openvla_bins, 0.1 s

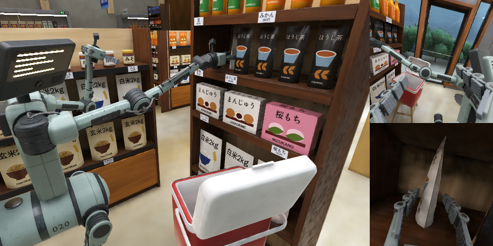R 255 -356 1095, 76 -34 56, 65 30 -70, 65. L -364 -301 959, 61 37 -70, -70 -15 -70, 116. Camera 1332, -1 -92 -40

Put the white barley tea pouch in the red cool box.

128 127 128 128 128 128 142 128 128 128 128 128 128 255
